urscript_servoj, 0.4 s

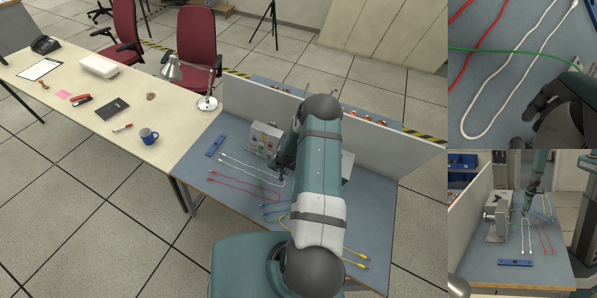R joints 12 65 103 -10 -70, 532 -131 88, -3 -57 -82, 62 63 -46, 13, tips 17 27 106, 17 67 108, 6 44 74. Torso joints 867. Base. Camera 13 172 1010, 59 -1 -81, -1 -100 0
servoj([0.2166, 1.1425, 1.8043, -0.1723, -1.2248])
rq_move(221)
set_thumb([0.017, 0.027, 0.106])
set_index([0.017, 0.067, 0.108])
set_middle([0.006, 0.044, 0.074])
set_torso([0.867])
set_base([0.000, 0.000, 0.0000])

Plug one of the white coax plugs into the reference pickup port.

servoj([0.0721, 1.1652, 1.8034, -0.3192, -0.6326])
rq_move(220)
set_index([0.017, 0.068, 0.107])
set_base([0.000, 0.000, -0.0003])
